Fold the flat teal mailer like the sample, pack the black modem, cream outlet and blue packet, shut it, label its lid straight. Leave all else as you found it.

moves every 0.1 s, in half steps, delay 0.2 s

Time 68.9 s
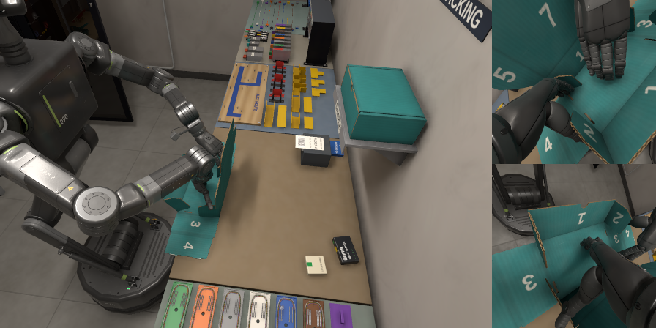C546 R469711406525591468464539584096t514463606i521630607m504630608r487631605l470624585e415646349 L469713449495600502410495544096t515510624i521398625m503397626r488396621l472398603e413671529

L491500456501454502500
L490502467500462500500t506499500
L493502484500476500500t504501500
Rt501502502 L497498499502492499500t503501500
L503486527500506496500m501499499
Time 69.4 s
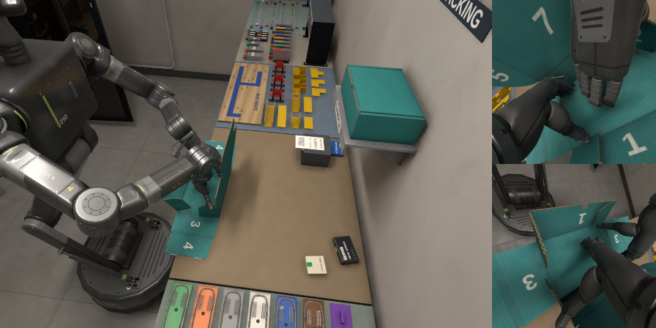C546 R469711406525591468464539584096t514463605i521630607m504631608r487631605l470624585e415646349 L467714440493600500401493513096t515507624i521397625m504397626r488396621l472398603e414677515

L506472554499514492500t502503499
L510462581498514490500t500503499
Rm501504500 L507460595497508488500t499504498i500499499m500499500r500499500l500499499e475466596
L498470604496498476500t498503499i500498499e449472608
L483486604492492462500t498500500i500499500e418482611
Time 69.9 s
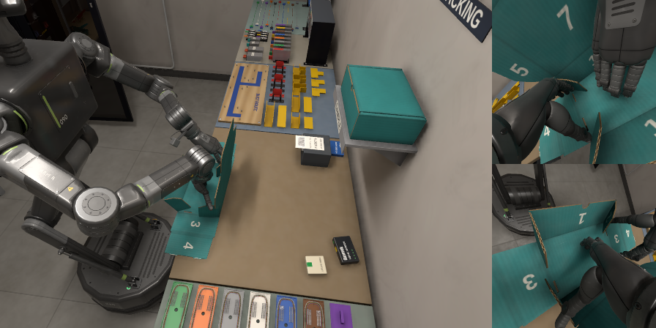C546 R469711406525591468464539584096t515464606i521630607m504631608r487631605l470624585e415646349 L469707455500600500402500520096t518511623i521397625m505396625r488395621l472398604e411673530

Rt501502502 L457504596491492454500t498503499i500496499m499496500r500496499l499494497e393486609
Rm500504499 L439514584492494453500t499500500i500499500m499499500r500499500l499496498
L421528570494498457500t500506497i500495497m500494497r500494497l500495497
L414540558493500459500t500501499i500501500m500501500r500501501l500499499
L417552539493500459500t500504498i500495497m500496498r500496498l500496497
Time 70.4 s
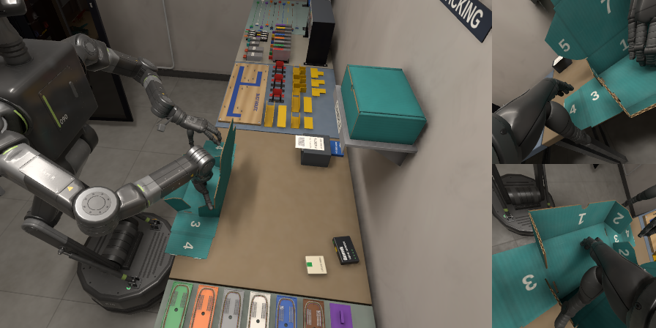C546 R469711406525591468464539585096t515464606i521630607m504630608r487631605l470624585e415647349 L459708478536593495408537514096t515514622i521394624m504392624r488392620l472396602e385668555

L425560524492500458500t500504498i500491496e404514510
L438562514494500461500t500505497i500490495m500494497r500494496l499491494e426524491
Rm501505499 L451564508494500467500t500504497i500492495
L469546505497500477500i500494496m500497498r500497498
Rt501502501m502505499 L487522499
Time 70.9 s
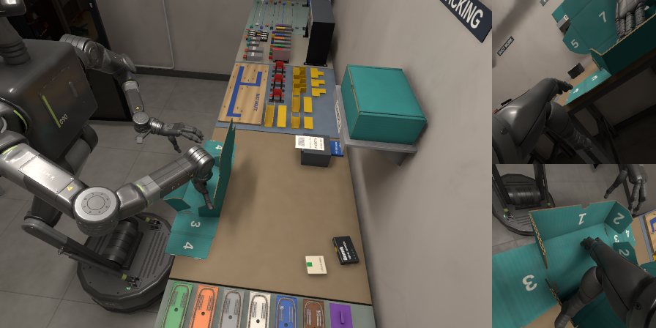C546 R468711406525591468464539584096t515464606i521630607m503630608r487631605l470624585e415647349 L443722484565575490426566512096t515520618i521390622m504386621r488386617l472389598e362671558

hold
L502500499
hold
L502506499500500500500
L503526497498500496500
Rt500502502 L505548496499500492500
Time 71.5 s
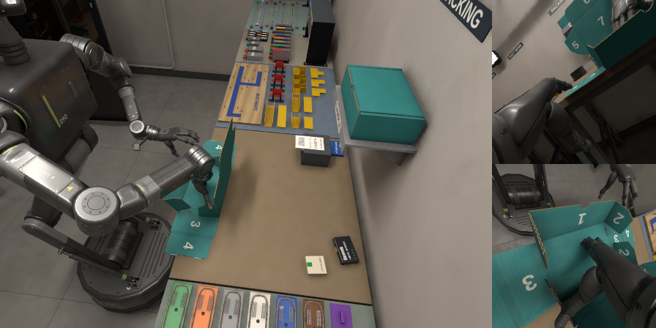C546 R469711407525591468464539585096t515464606i521630607m504630608r487631605l470624585e415647349 L441724485569572489429570511096t515521618i521388622m504385620r488384616l472388597e360672557

Rm502505498 L505558496499500492500
L509556496499500492500
Rt500502501 L534540492
L554514489501500497500
L543472490500500496500
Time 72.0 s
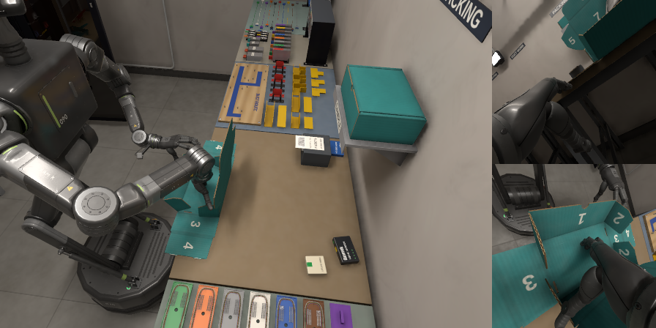C546 R469712406525591468464540585096t515464606i521630607m504630608r487631605l470624585e415647349 L443737484573567488434574510096t515521617i521388622m504385620r488384616l472388597e361680549

L517438490499500494500
Rt500502502 L501426487
Rm501505499 L499428483t500499501i500499498m500501501r500501501l500501501
L497434473e504490509
L502434466498498501500t500498501i500502500m500501501r500502502l500502502
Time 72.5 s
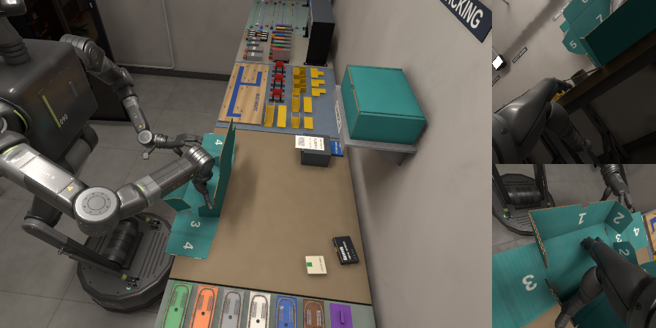C546 R469712406525591468464540585096t515463606i521630607m504630608r487631605l470624585e415647349 L450726481576564488436576510096t515521618i521388622m504386620r488384616l472388597e362679550

L510430458492494508500t500497502m500502502r500504503l500503502
Rt501501501 L517428453488492516500t500497502i501502501m500503503r500505503l500506504
L519430444484492523500t500496503m500504503r500506503
L522436436477492523500t500502499i501489495m500496498r500497498l500496497e536536453
Rm502506500 L524452430473494523500t500503498i501487493m500494496r500494496e542538442
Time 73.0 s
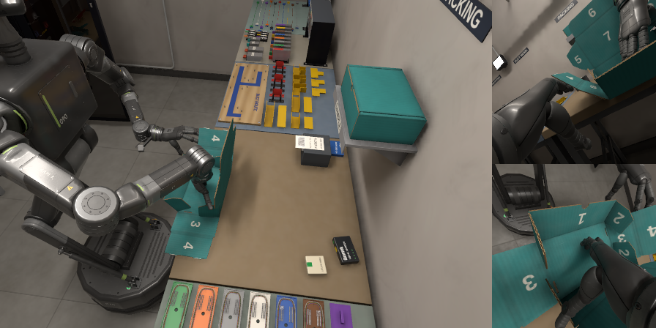C546 R469711406525591468464540584096t515464606i521630607m504630608r487631605l470624585e415646349 L451709471571569487430572503096t515518620i520395625m504391624r488390620l472393601e365682547

L525468432474498520500t500499500i501494496m500499499r500499499l500499499e540534443
L519476450483506512500t500498501i501497497r500502501e531516467
R497514499 L513482470491512504500t500497502i500504502m500503502l500503502e522498495
L510484483493514499500i500506502m501500500r500505503l500504503e517488510
Rm501505498 L509486485495516498500t500486503i500512504m500503500r500508503l500506504
